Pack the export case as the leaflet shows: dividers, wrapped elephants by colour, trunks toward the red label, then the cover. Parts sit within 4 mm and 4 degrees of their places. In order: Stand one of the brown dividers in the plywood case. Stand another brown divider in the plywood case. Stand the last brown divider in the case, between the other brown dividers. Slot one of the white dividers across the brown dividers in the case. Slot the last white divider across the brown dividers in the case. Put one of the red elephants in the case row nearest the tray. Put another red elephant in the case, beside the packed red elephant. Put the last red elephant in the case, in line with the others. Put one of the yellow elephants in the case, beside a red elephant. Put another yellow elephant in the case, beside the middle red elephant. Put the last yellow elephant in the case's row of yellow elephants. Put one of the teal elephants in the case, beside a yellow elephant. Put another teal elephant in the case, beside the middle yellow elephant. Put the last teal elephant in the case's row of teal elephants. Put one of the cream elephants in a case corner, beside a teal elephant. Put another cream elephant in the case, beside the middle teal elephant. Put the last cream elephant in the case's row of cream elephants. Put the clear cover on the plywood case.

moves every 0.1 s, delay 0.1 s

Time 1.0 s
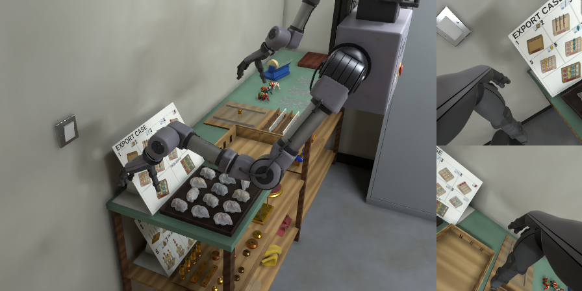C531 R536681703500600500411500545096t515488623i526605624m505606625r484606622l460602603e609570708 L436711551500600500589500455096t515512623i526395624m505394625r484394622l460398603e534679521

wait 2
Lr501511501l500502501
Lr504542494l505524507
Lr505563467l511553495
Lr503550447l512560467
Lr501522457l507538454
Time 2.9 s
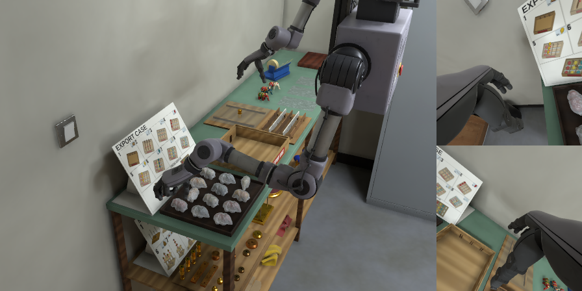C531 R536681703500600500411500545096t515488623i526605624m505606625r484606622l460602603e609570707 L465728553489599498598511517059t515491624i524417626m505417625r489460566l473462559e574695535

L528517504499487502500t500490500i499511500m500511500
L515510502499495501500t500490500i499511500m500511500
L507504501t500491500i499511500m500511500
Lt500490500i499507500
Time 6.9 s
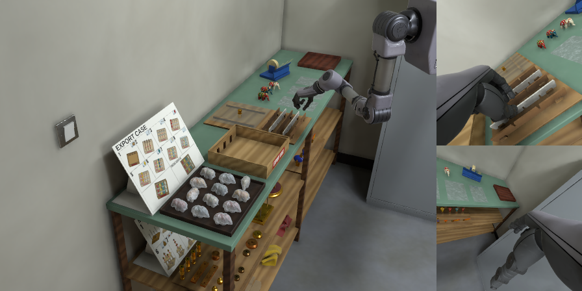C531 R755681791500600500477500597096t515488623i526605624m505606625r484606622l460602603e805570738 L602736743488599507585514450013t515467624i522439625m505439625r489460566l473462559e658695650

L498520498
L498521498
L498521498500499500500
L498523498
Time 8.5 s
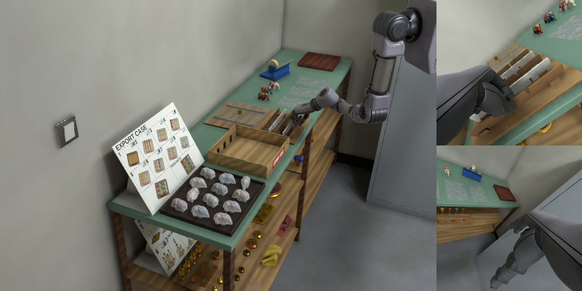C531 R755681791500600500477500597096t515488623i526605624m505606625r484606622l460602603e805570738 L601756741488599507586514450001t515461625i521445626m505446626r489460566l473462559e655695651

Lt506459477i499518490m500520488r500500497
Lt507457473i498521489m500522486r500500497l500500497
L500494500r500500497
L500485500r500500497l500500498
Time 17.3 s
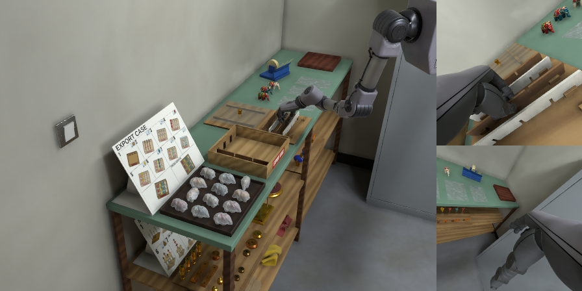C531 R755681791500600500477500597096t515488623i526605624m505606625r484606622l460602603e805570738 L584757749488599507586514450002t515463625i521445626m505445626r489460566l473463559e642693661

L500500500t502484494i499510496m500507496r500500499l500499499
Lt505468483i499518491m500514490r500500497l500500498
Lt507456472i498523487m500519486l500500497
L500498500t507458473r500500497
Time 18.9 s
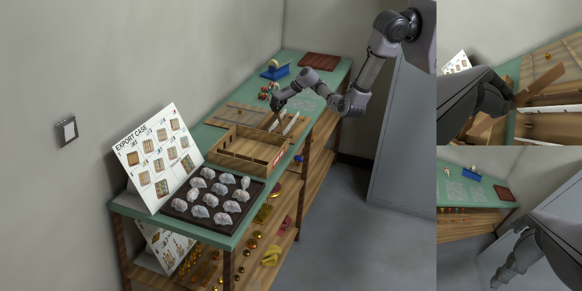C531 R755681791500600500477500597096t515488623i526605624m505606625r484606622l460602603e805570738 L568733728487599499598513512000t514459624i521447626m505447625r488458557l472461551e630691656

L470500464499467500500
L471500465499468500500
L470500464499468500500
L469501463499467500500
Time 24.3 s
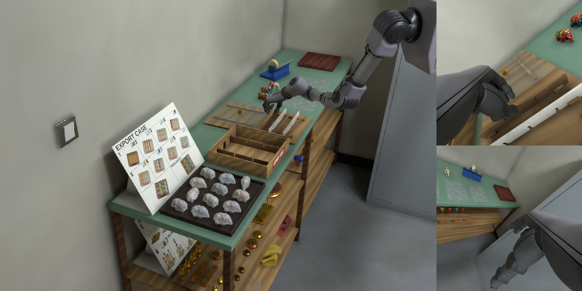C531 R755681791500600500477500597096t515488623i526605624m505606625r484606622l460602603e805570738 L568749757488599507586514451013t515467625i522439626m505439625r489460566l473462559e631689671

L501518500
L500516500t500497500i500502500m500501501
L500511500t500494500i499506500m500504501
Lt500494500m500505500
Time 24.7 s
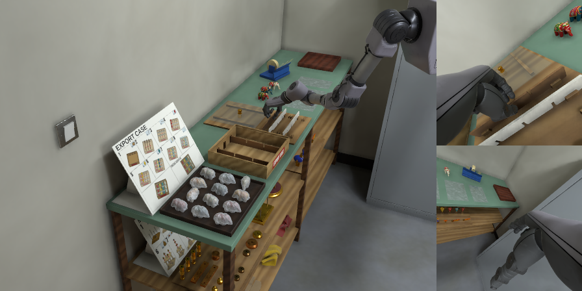C531 R755681791500600500477500597096t515488623i526605624m505606625r484606622l460602603e805570738 L568756757488599507586514451011t515466625i522440626m505439626r489460566l473462559e632688673

Lt500494499i499506499m500506499
Lt500494499i499506499m500506499
Lt500498500i500501500m500505500
Lt501490496i500504498m500503498
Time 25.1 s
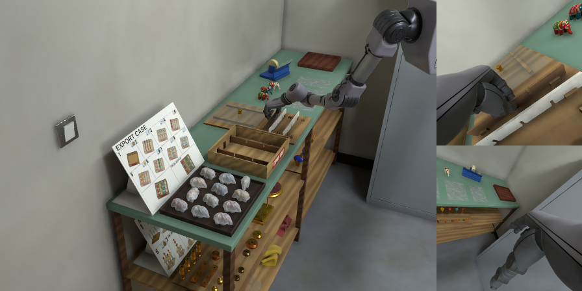C531 R755681791500600500477500597096t515488623i526605624m505606625r484606622l460602603e805570738 L568756757488599507586514451001t515462625i521445626m505446626r489460566l473462559e632688673

Lt504472487i499513494m500510493r500500498l500500498
Lt506459476i498520490m500517488r500500497
L500499500t507458474i498523489m500520488l500500497
L500491500r500500497
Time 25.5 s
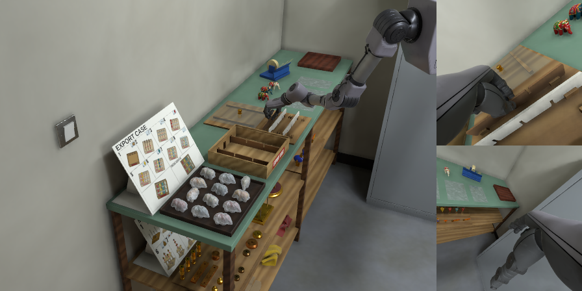C531 R755681791500600500477500597096t515488623i526605624m505606625r484606622l460602603e805570738 L568756757488599507586514451000t514458624i521445625m505446625r489460563l473462557e632688673

L500480500i498523488r500500497l500500498
L500465500t508460475m500520488l500500498
L498455497500499500500r500499497l500500498
L492457484500492500500
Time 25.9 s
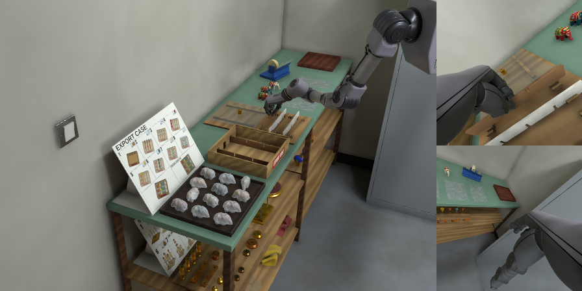C531 R755681791500600500477500597096t515488623i526605624m505606625r484606622l460602603e805570738 L568745757488599508586514451000t514458624i521446625m505446625r489460560l473462555e631689668

L486465468499482500500r500499497l500499498
L481479455499474500500
L478492450499469500500
L476499448499467500500r500499499l500499498
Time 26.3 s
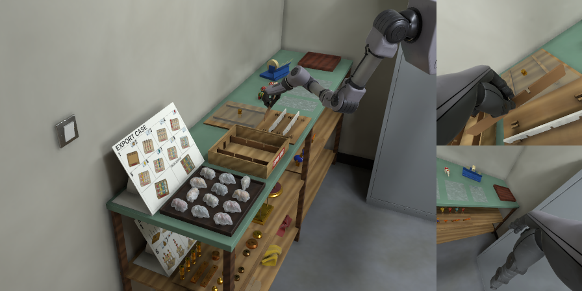C531 R755681791500600500477500597096t515488623i526605624m505606625r484606622l460602603e805570738 L562733743487599504596514477000t514458624i521446625m505446625r488458557l473461553e626689660

L476500448500466500500
L476500447500466500500
L477501447499466500500
L476500447499466500500
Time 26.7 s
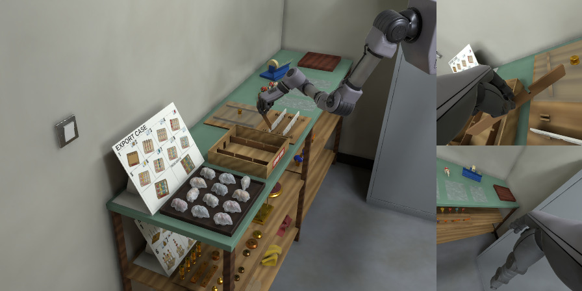C531 R755681791500600500477500597096t515488623i526605624m505606625r484606622l460602603e805570738 L552733721487599498596513524000t514458624i521446625m505446625r488457556l472460551e619687654

L475500447499466500500
L475500446499466500500
L476500447499466500500
L477504451499470499500
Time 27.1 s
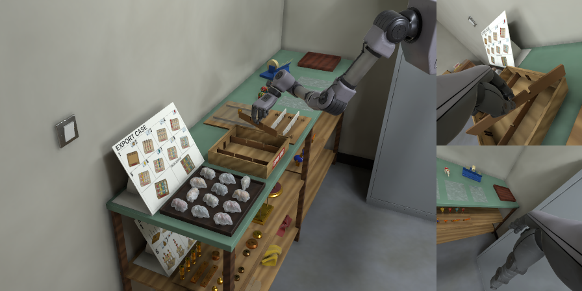C531 R755681791500600500477500597096t515488623i526605624m505606625r484606622l460602603e805570738 L542733699489599492574513567000t514458624i521446625m505446625r488457556l472460551e608681649

L480509457499476499500
L487513471499486500500
L493515484499494500500
L498511495
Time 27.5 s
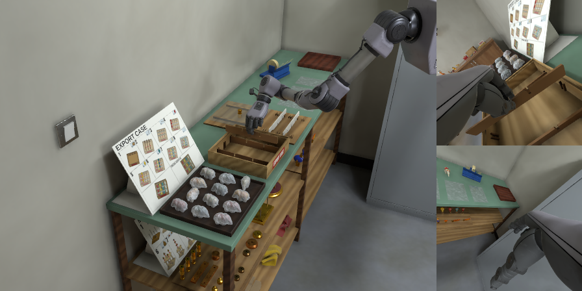C531 R755681791500600500477500597096t515488623i526605624m505606625r484606622l460602603e805570738 L535738683493599489552513585000t514458624i521446625m505446625r488457556l472460551e603678647

hold
hold
hold
L500507499501499501500
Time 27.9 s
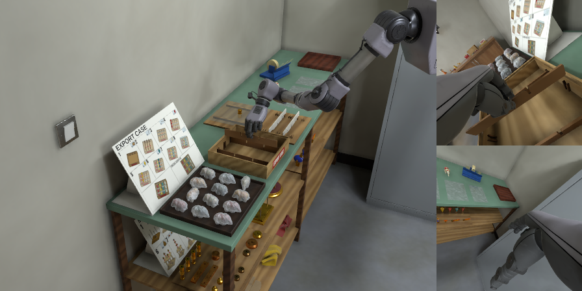C531 R755681791500600500477500597096t515488623i526605624m505606625r484606622l460602603e805570738 L535740682493599489551513585000t514458624i521446625m505446625r488457556l472460551e603678648

L500515498501498502500
L500522498501498501500
L500523500501499501500
L500524500501500501500
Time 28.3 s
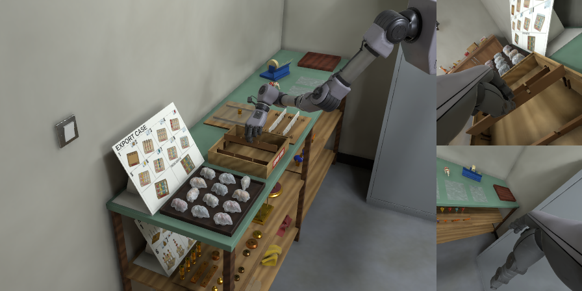C531 R755681791500600500477500597096t515488623i526605624m505606625r484606622l460602603e805570738 L535748682492599490549513586000t514458624i521446625m505446625r488457556l472460551e606680651

L500524500
L500521500
L499516501
L500509500
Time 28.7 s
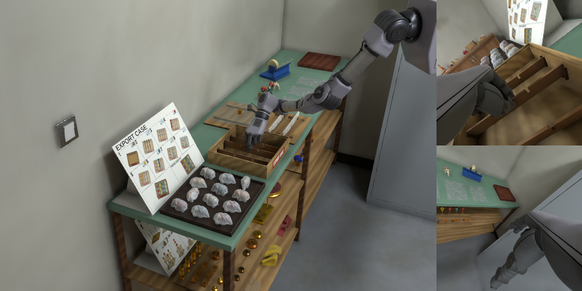C531 R755681791500600500477500597096t515488623i526605624m505606625r484606622l460602603e805570738 L535757682491599490549513586000t514458624i521446625m505446625r488457556l472460551e609681658

L500503500
hold
hold
Lt507468483i499518491m500515491
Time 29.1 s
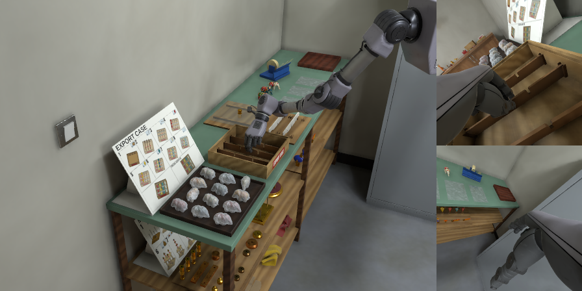C531 R755681791500600500477500597096t515488623i526605624m505606625r484606622l460602603e805570738 L535757682491599490549513586000t514458624i521446625m505446625r488457556l472460551e609681658

L500499500t502489496i499506498m500506498
Lt500501500i500499500m500499500
hold
Li500499500
Lt500500499m500499500
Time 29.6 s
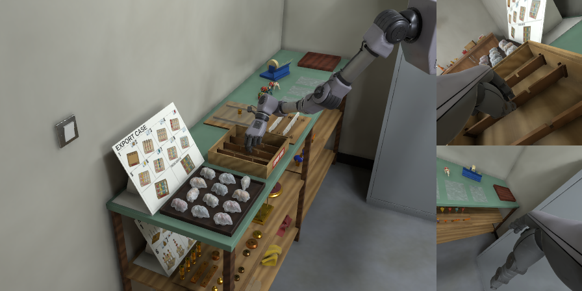C531 R755681791500600500477500597096t515488623i526605624m505606625r484606622l460602603e805570738 L535757682491599490549513586002t514461624i521444626m505444625r488457556l472460551e609681658

L500499500t500502500i500497500m500497500
L500497500t500506500i501495500m500494500r500501503l500501502
L500491500m500496500r500501505l500501504
L501483501i500498500r500501505l500501505
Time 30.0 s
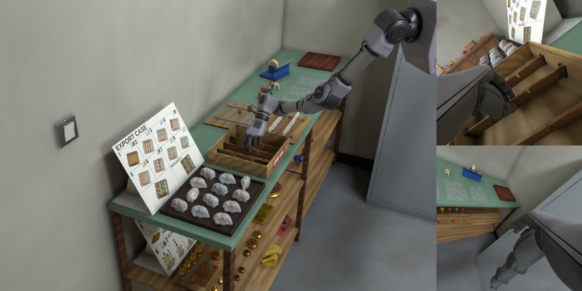C531 R755681791500600500477500597096t515488623i526605624m505606625r484606622l460602603e805570738 L535755682491599491549513586011t514466624i522439626m505439625r488458559l473461553e608681657

L506473506500503500500r500501505l500501505
L513467515500508499500t501501500r500501505l500501504
L524476528499518499500r500501504l500501503
L533488540499526500500
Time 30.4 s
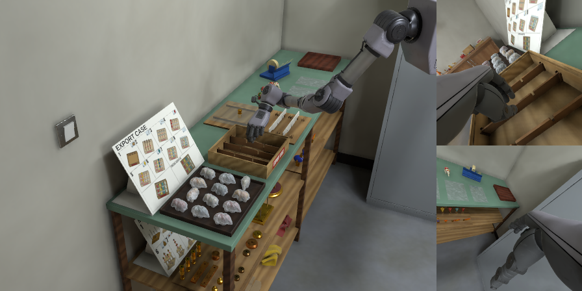C531 R755681791500600500477500597096t515488623i526605624m505606625r484606622l460602603e805570738 L540744689490599491561513579013t515467624i522439626m505439625r489460565l473462558e609682648

L540497545500529500500l500500501
L541500547500531500500
L540501547500532500500
L540501546499531500500
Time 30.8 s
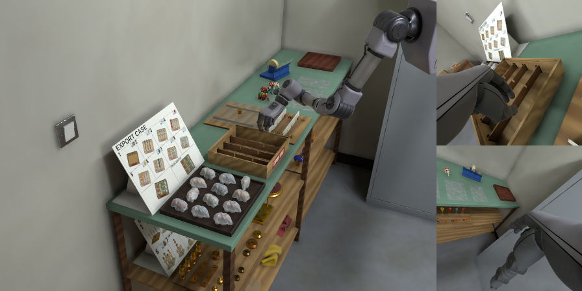C531 R755681791500600500477500597096t515488623i526605624m505606625r484606622l460602603e805570738 L557743708487599496588513545013t515467624i522439626m505439625r489460566l473462559e623689649

L540501545500531500500
L540500547500532500500
L539500546500532500500
L538500546500531500500
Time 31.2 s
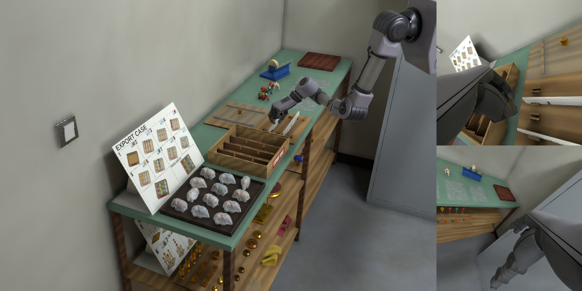C531 R755681791500600500477500597096t515488623i526605624m505606625r484606622l460602603e805570738 L574743727486599500599514501013t515467624i522439626m505439625r489460566l473462559e637693652

L539501546500531500500
L540501547501531500500
L537504543501526500500
L530507536501520500500
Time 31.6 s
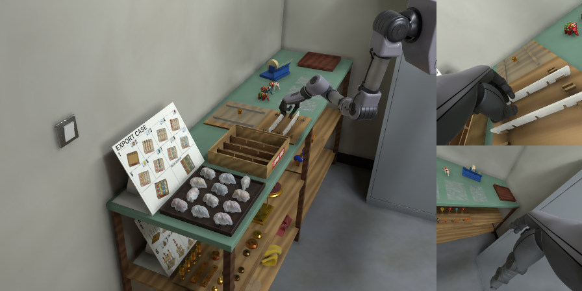C531 R755681791500600500477500597096t515488623i526605624m505606625r484606622l460602603e805570738 L590743746487599505591514461013t515467624i522439626m505439625r489460566l473462559e648694658

L521512525501512500500
L511515513501505500500
L504511504
hold
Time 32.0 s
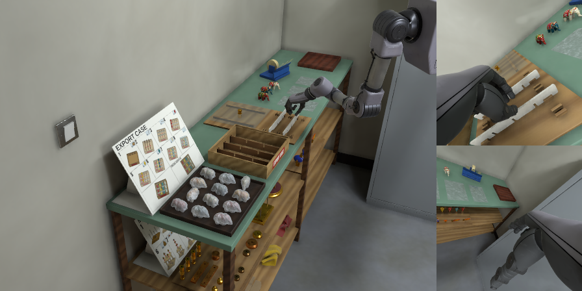C531 R755681791500600500477500597096t515488623i526605624m505606625r484606622l460602603e805570738 L595748753487599507586514451013t515467624i522439626m505439625r489460566l473462559e651694662

hold
hold
L500508500
L501515499500501500500
L501518499
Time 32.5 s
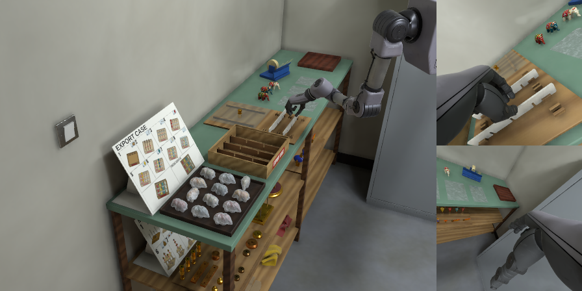C531 R755681791500600500477500597096t515488623i526605624m505606625r484606622l460602603e805570738 L596751753488599507586514451013t515467624i522439626m505439625r489460566l473462559e651694662

L501516500t500499500i500502500m500502500
L500510501t500496500i499506500m500505500
L500504500m500505500
Lt500496501i499506500m500505500
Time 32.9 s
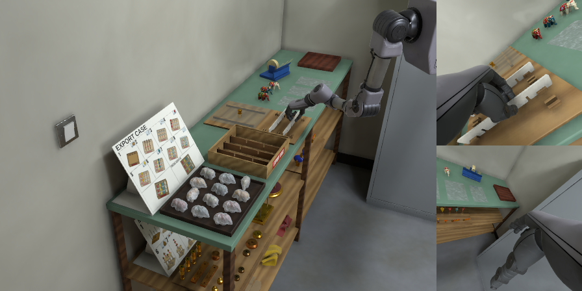C531 R755681791500600500477500597096t515488623i526605624m505606625r484606622l460602603e805570738 L596756753488599507586514451008t515465624i521442626m505442625r489460566l473462559e651694663

Lt500496501i499506500m500505500
Lt500496500m500505500
Lt500497499i500503499m500501500
Lt502481492i499511495m500507495r500500499l500500499
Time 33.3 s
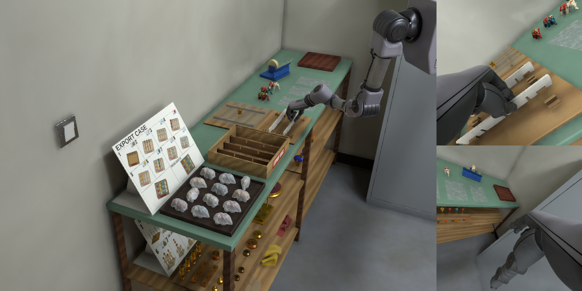C531 R755681791500600500477500597096t515488623i526605624m505606625r484606622l460602603e805570738 L596756753488599507586514451001t515463625i521447627m505447626r489460566l473462559e651694662

Lt504465482i499518491m500514490r500500497l500500497
Lt507455472i498523487m500519487
Lt507457473m500518489r500500497
L500495500i498525487r500500497l500500498
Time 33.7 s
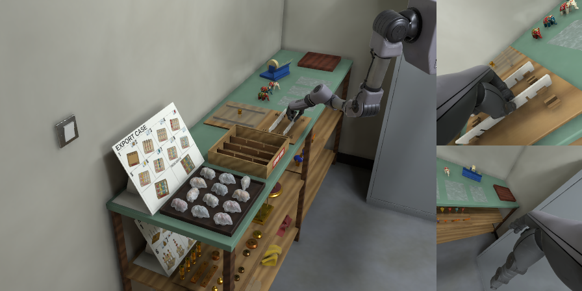C531 R755681791500600500477500597096t515488623i526605624m505606625r484606622l460602603e805570738 L596756753488599507586514451000t514460624i521448626m505448624r489460563l473462557e651694662

L500486500t507458474m500519488l500500498
L500474500r500500497l500500498
L500462500l500499498
L495456493t508459475r500499497l500499498
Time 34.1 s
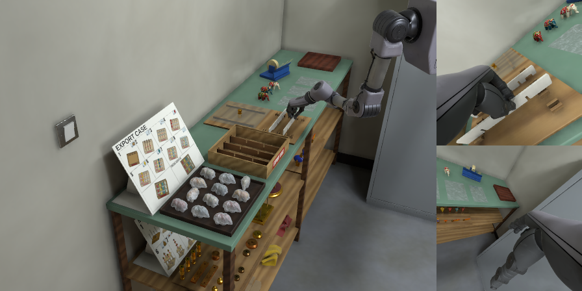C531 R755681791500600500477500597096t515488623i526605624m505606625r484606622l460602603e805570738 L596748753488599508586514451000t514460624i521447626m505448625r489460560l473462554e652694661

L486459480
L476470466i498526486r500499498l500499498
L470486457
L467496452
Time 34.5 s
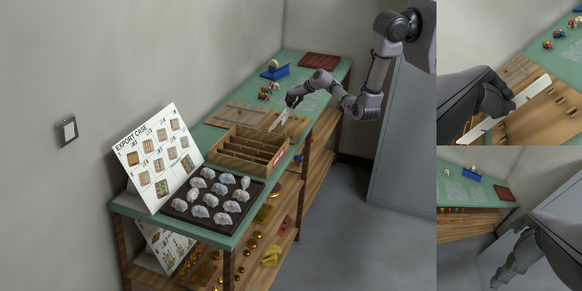C531 R755681791500600500477500597096t515488623i526605624m505606625r484606622l460602603e805570738 L589733743488599508586514451000t515460624i521448626m505448624r488459557l473461552e643694648

L466499450r500499499l500499499
L466500451499501500500
L466500451
L466500450
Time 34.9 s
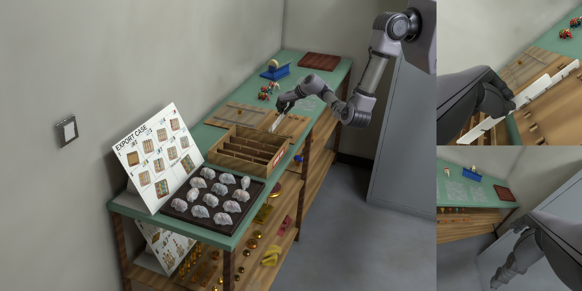C531 R756680791500600500477500597096t515488623i526605624m505606625r484606622l460602603e805570738 L575733722488599507585514450000t515460624i521448626m505448624r488458556l472460551e624686625

L466500451
L466500450
L466500451
L468503454
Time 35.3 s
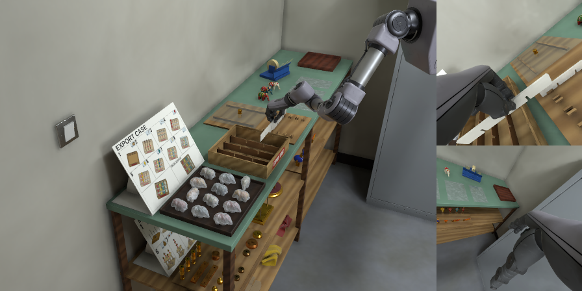C531 R755681791500600500477500597096t515488623i526605624m505606625r484606622l460602603e805570738 L560733701488599507585514450000t515460624i521448626m505448624r488458556l472460551e601662606

L471507458
L479512469500500499500
L489515483
L496513493
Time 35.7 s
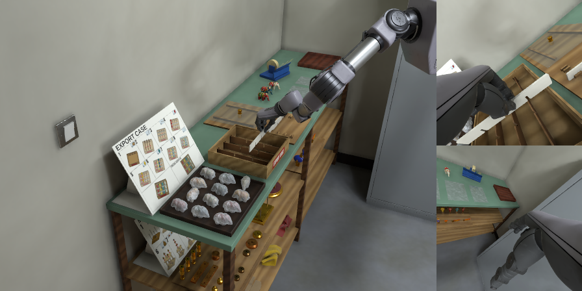C531 R755681791500600500477500597096t515488623i526605624m505606625r484606622l460602603e805570738 L549737685489599507585513449000t515460624i521448626m505448624r488458556l472460551e593649603

L499507498
hold
hold
hold
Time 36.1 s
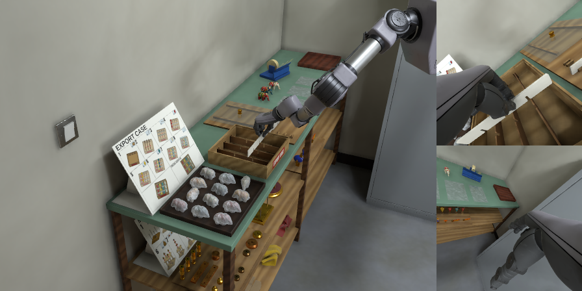C531 R755681791500600500477500597096t515488623i526605624m505606625r484606622l460602603e805570738 L549739684489599507585513449000t515460624i521448626m505448624r488458556l472460551e594651602

L499507499499500499500
L499514499498501498500
L500520499
L500521500
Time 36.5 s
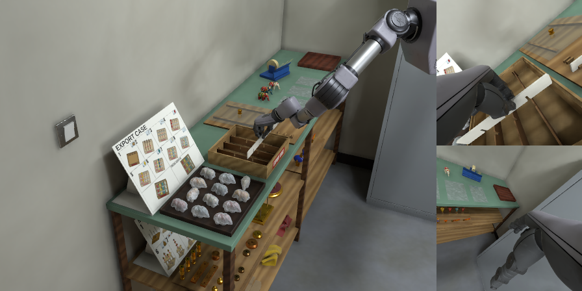C531 R755681791500600500477500597096t515488623i526605624m505606625r484606622l460602603e805570738 L548743684490599505585511448000t515460624i521448626m505448624r488458556l472460551e599657603

L500521500
L500516500
L500509500
hold
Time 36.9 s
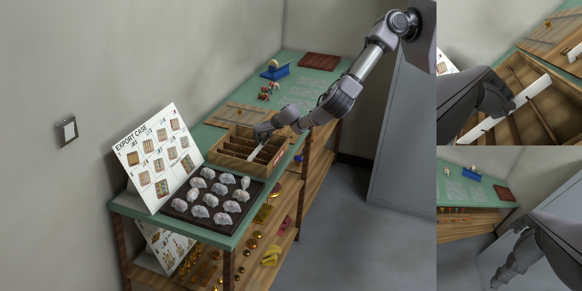C531 R755681791500600500477500597096t515488623i526605624m505606625r484606622l460602603e805570738 L548751684491599505585511448000t515460624i521448626m505448624r488458556l472460551e604665605

hold
hold
L500504500
L500508500499500500500
L500510500
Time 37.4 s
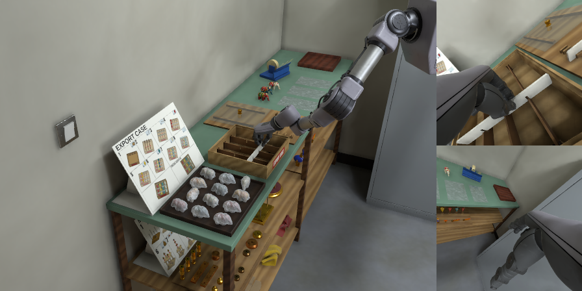C531 R755681791500600500477500597096t515488623i526605624m505606625r484606622l460602603e805570738 L548753684490599505585511448000t515460624i521448626m505448624r488458556l472460551e606666606

L500509500
L500509499
L500508500
L500505500t509459475i498527485m500519489r500499500
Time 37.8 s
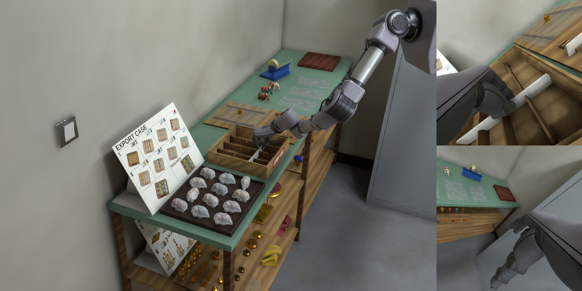C531 R755681791500600500477500597096t515488623i526605624m505606625r484606622l460602603e805570738 L548757684491599504585510448000t515460624i521448626m505448624r488458556l472460551e608670608

hold
hold
Lt504477490i499514494m500510495
Lt499500500i500499500m500500499r500501500
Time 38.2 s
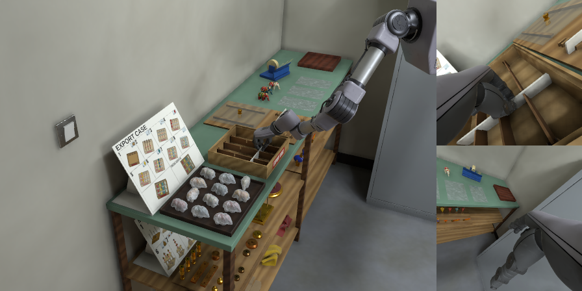C531 R755681791500600500477500597096t515488623i526605624m505606625r484606622l460602603e805570738 L548757684491599504585510448000t515460624i521448626m505448625r488457556l472460551e608670608

L500499500m500499500
Lt500500499
Lt500500499i500500499m500499500
Li500499500
